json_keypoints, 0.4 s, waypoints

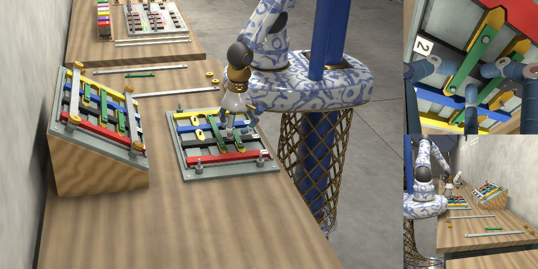R 262 335 45, 4 1 -100, 100 1 4, 32, tips 0 -28 133, 19 12 132, -19 12 132. Base. Camera 584 1561 784, -15 -85 -51, -98 18 0
{"arm": {"points": [257.7, 334.5, 165.3, 236.2, 335.1, 44.4, 288.0, 335.7, 46.3], "thumb": [0.0, -27.5, 132.7], "index": [18.8, 11.9, 132.4], "middle": [-18.6, 11.6, 132.4]}, "base": [0.0, 0.0, 0.000]}

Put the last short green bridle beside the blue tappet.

{"arm": {"points": [256.2, 335.0, 170.6, 235.2, 335.6, 49.8, 286.0, 336.2, 51.6], "thumb": [0.0, -24.0, 132.4], "index": [19.5, 12.1, 132.4], "middle": [-19.5, 12.0, 132.0]}, "base": [-0.1, 0.2, 0.000]}
